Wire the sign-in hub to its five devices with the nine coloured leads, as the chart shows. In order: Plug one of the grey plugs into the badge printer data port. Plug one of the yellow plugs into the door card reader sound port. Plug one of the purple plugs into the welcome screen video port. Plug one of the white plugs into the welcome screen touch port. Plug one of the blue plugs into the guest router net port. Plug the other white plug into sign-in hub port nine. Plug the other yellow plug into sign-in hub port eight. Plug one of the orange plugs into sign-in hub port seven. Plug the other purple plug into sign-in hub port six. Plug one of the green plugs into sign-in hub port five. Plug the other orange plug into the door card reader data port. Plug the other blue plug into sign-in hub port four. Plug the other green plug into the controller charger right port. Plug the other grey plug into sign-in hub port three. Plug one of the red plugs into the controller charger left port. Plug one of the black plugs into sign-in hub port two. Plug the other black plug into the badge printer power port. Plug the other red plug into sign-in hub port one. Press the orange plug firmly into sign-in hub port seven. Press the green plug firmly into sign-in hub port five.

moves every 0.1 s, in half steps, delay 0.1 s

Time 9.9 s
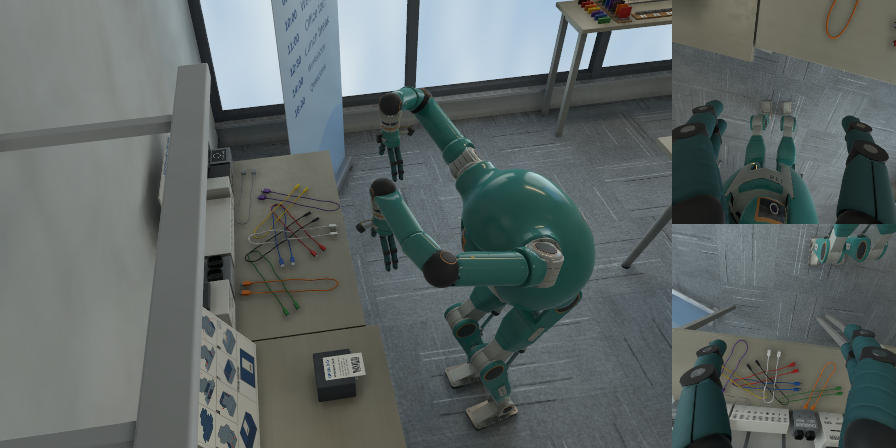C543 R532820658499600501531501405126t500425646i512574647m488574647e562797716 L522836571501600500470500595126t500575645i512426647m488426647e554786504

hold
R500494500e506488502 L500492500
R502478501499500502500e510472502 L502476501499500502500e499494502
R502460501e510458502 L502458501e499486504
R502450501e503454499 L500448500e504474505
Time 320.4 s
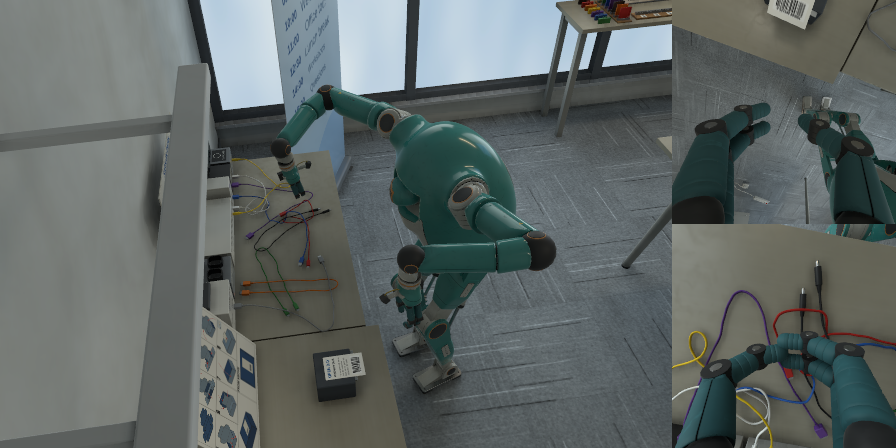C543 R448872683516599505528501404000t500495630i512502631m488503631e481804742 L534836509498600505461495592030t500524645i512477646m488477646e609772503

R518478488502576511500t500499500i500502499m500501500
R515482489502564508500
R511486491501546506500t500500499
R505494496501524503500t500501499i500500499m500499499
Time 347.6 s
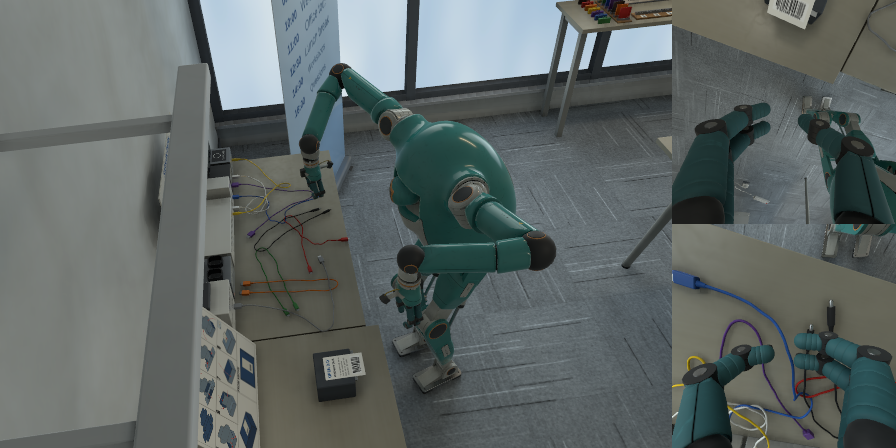C543 R461880689499600499539500408019t500482628i512518630m488517630e493789751 L533836509498600505461495592030t500524645i512477646m488477646e609771503

R497500462499518502500t500498501
R499500480500508500500m500502501
hold
hold
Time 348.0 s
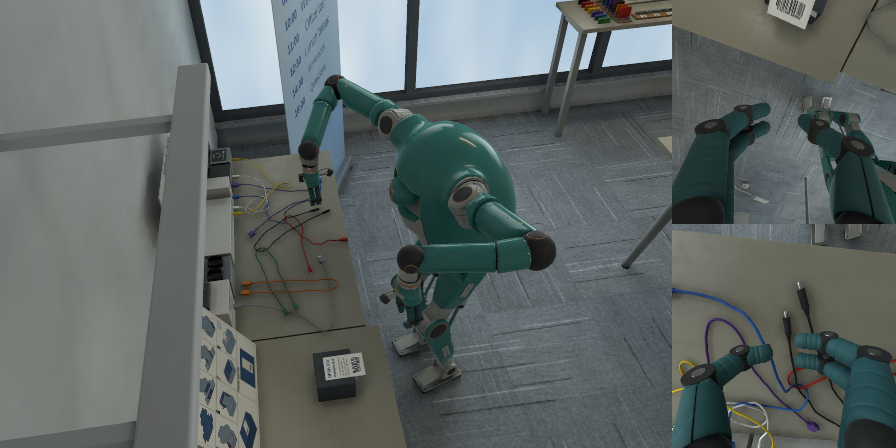C543 R461879681498600500528500404021t500480629i512519631m488519630e488799749 L534836509498600505461495592030t500524645i512477646m488477646e609771503

hold
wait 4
R502502501
hold
R500500500
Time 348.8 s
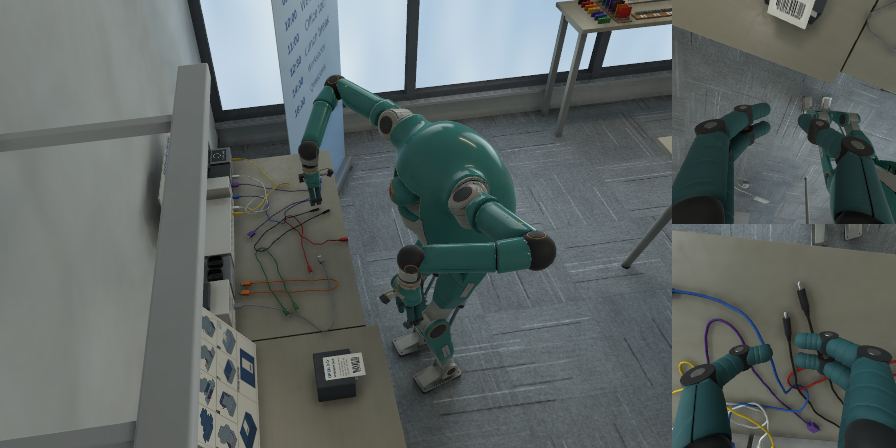C543 R461880681498600500528500404022t500480629i512519631m488519630e488799749 L534836509498600505461495592030t500524645i512477646m488477646e609771503

hold
R500502500t500501500i500499500m500499500
R503520499500496500500
R507540500499490497500
R507550500499490497500e495526497
R504548501501492498500
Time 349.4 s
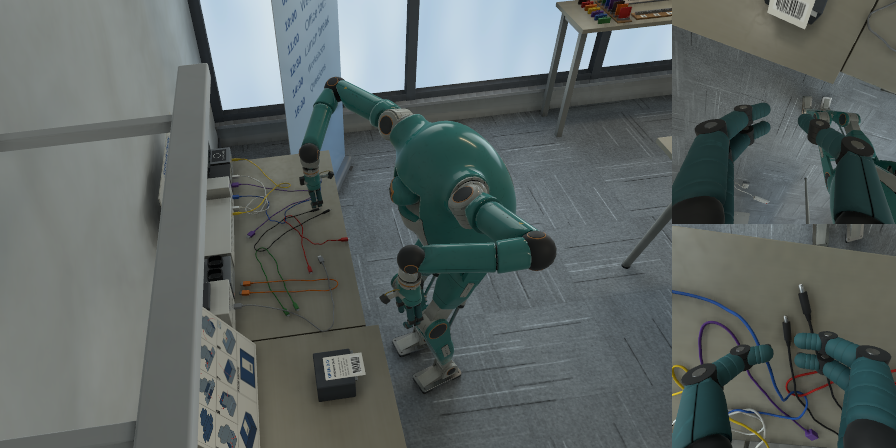C543 R462884681499600500531500405020t500481629i512518631m488518630e488802748 L534836509498600505461495592030t500524645i512477646m488477646e609771503

R503538499
R502528501500498500500
R500514500
hold
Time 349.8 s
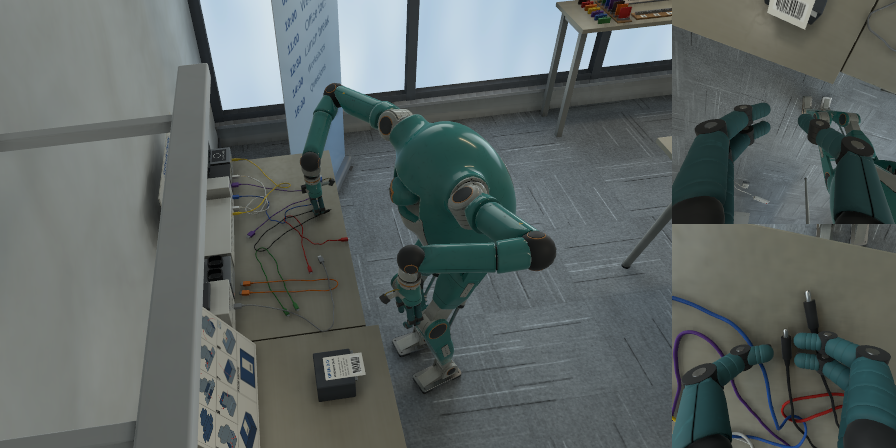C543 R462893681500600500535500406020t500481629i512518631m488518630e487807747 L534836509498600505461495592030t500524645i512477646m488477646e609772503

hold
Rt500504500i500496500m500496500
Ri500495500m500495500
Rt500504500i500495500m500495500
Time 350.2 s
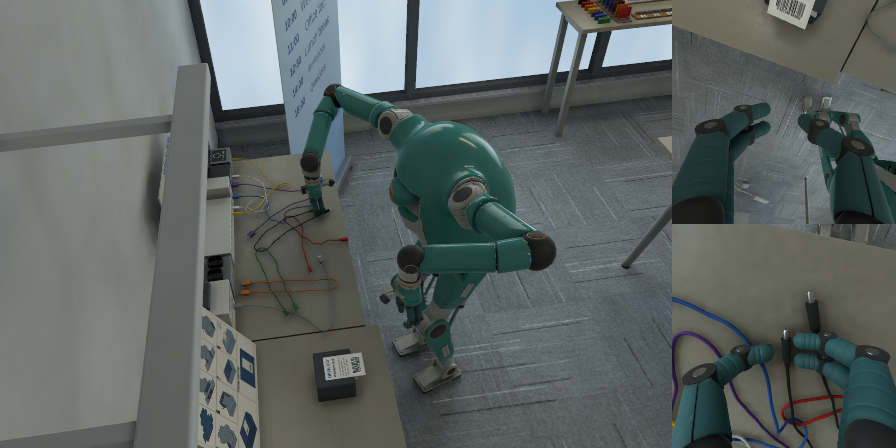C543 R462893681500600500535500406018t500482629i512517630m488517630e487808747 L534836509498600505461495592030t500524645i512477646m488477646e609772503

Rt500503500i500495500m500495500
Rt500503500i500495500m500495500
Rt500503500i500495500m500495500
Rt500504500i500495500m500495500
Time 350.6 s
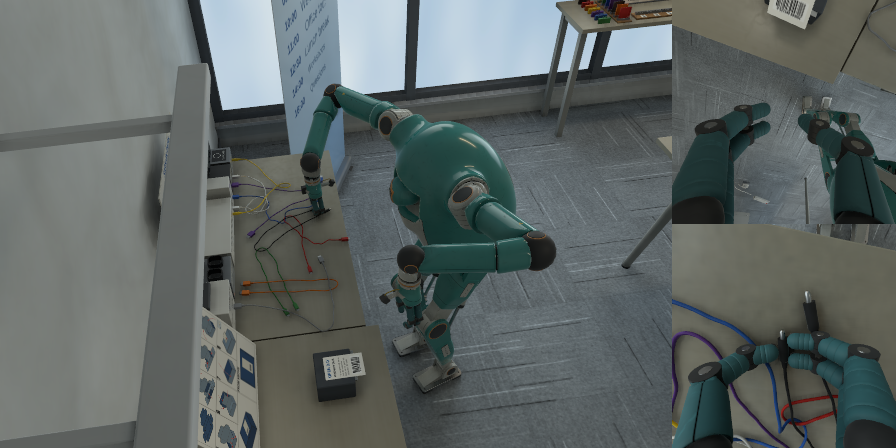C543 R462893681500600500535500406007t500486629i512511631m488511630e487808747 L534836509498600505461495592030t500524645i512477646m488477646e609772503

Rt500501499i500499499m500499499
Rt500504497i500496498m500497498
Rt500505497m500496498
Ri500495498
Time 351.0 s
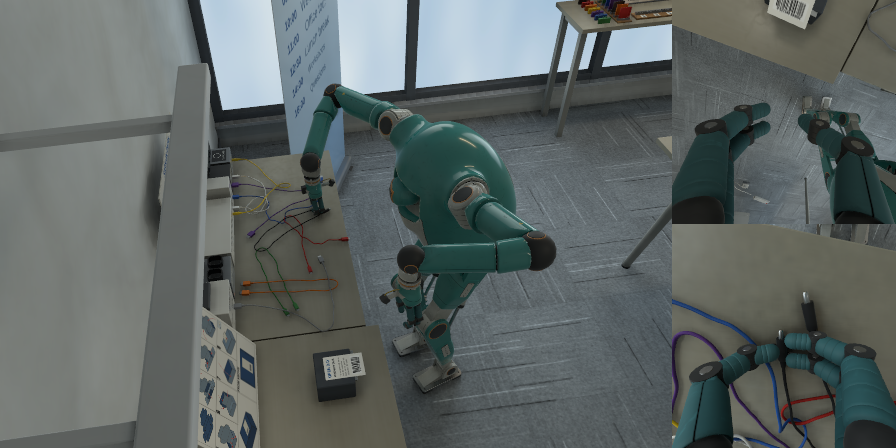C543 R462893681500600500535500406005t500487630i512509631m488509631e487808747 L534836509498600505461495592030t500524645i512477646m488477646e609772503

Rt500506497m500495498
Ri500495497
Rt500507496i500494497m500495497
hold
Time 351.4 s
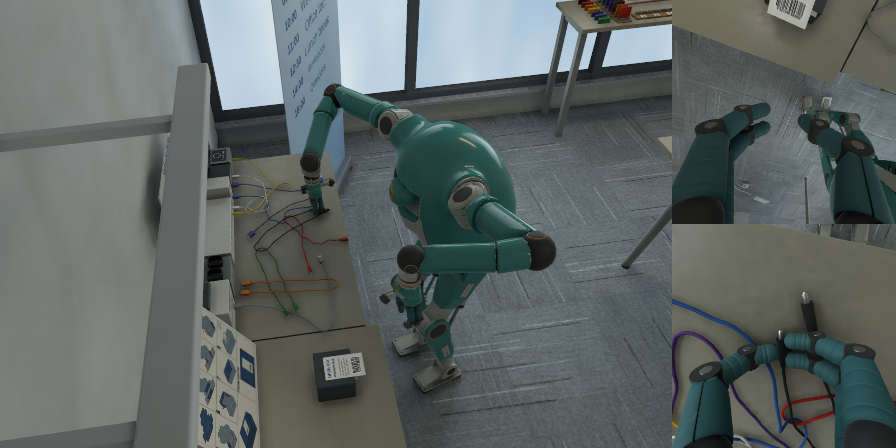C543 R462893681500600500535500406005t500487630i512509631m488509631e487808747 L534836509498600505461495592030t500524645i512477646m488477646e609772503

Rt500508496m500494497
hold
hold
hold
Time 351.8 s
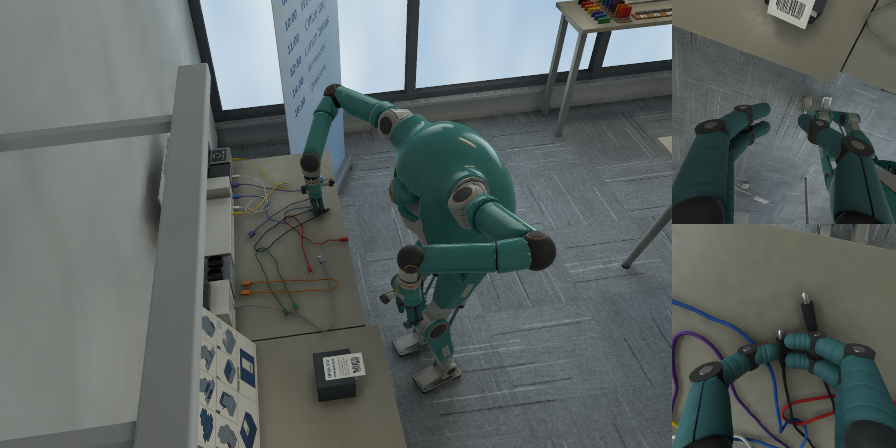C543 R462893681500600500535500406004t500487630i512509631m488509631e487808747 L534836509498600505461495592030t500524645i512477646m488477646e609772503

hold
hold
hold
hold
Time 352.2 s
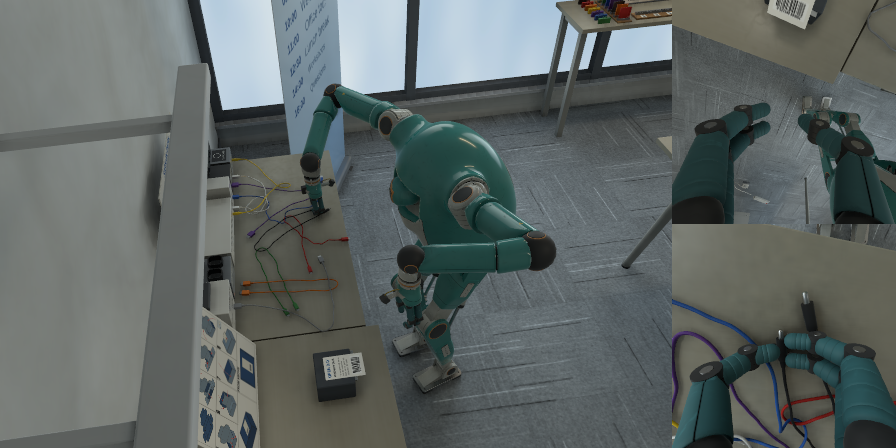C543 R462893681500600500535500406004t500487630i512509631m488509631e487808747 L534836509498600505461495592030t500524645i512477646m488477646e609772503

hold
hold
R500502500
hold
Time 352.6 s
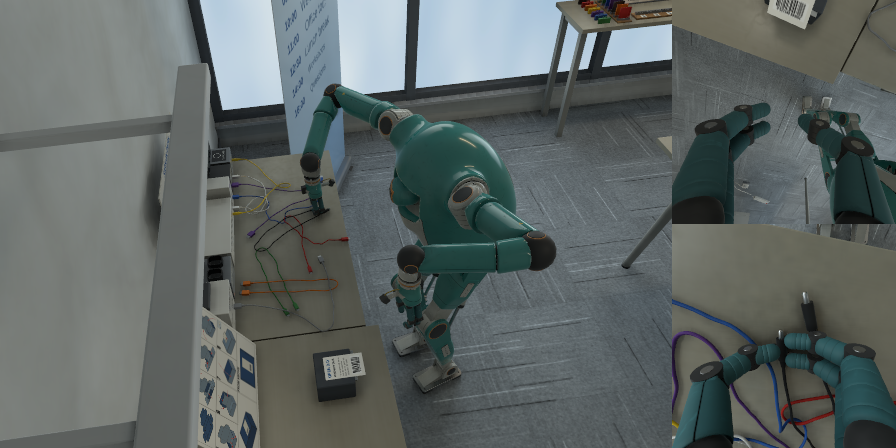C543 R462893681500600500535500406004t500488630i512509631m488509631e487808747 L534836509498600505461495592030t500524645i512477646m488477646e609772503

hold
Rt500503497i500498498m500498498
Rt500498499i500504499m500504499
Rt500495500i500507500m500507500
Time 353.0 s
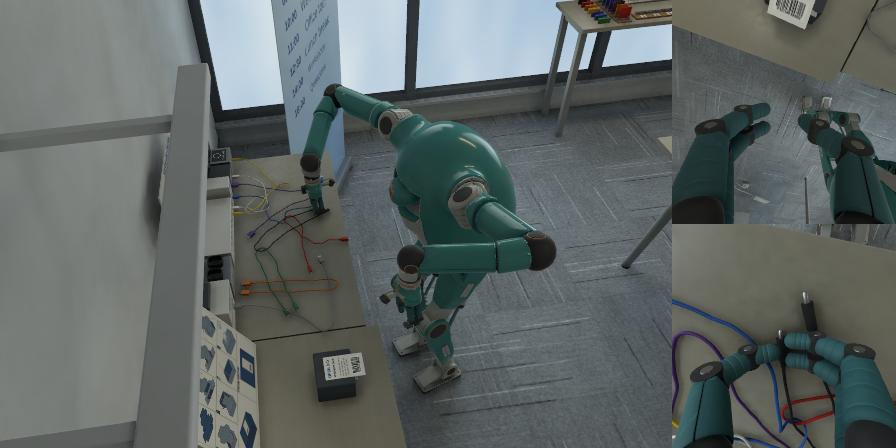C543 R462893681500600500535500406004t500487630i512509631m488509631e487808747 L534836509498600505461495592030t500524645i512477646m488477646e609772503

Ri500508500m500507500
hold
Rt500499500i500504500m500502500
hold
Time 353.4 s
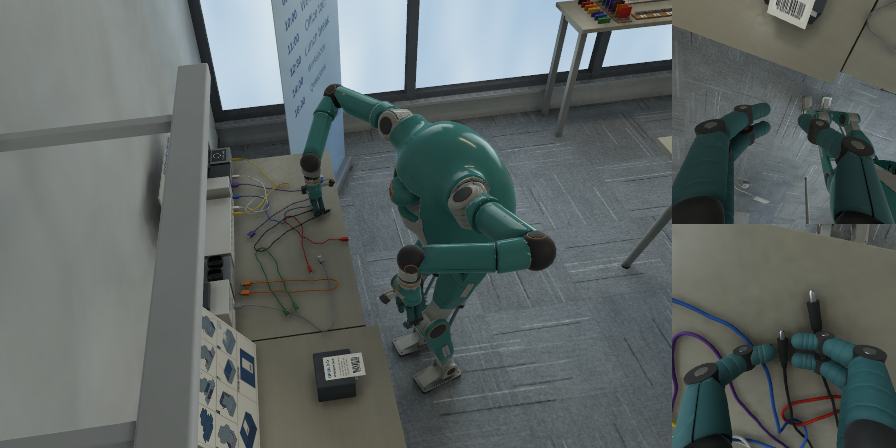C543 R462893681500600500535500406016t500483630i512516630m488516631e487808747 L534836509498600505461495592030t500524645i512477646m488477646e609772503

hold
Ri500500501
R500502500
R500504500i500499500
